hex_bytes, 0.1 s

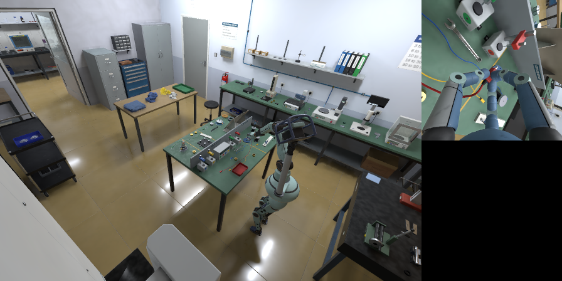R 535 1358 1865, -39 73 56, 39 -42 82, 7, tips 0 -13 145, 6 3 142, -13 8 145. Base. Camera 1551, 3 61 79, 100 -5 0

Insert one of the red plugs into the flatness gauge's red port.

7BD80D8A081E807808FFF800800800800800800800800800800800800
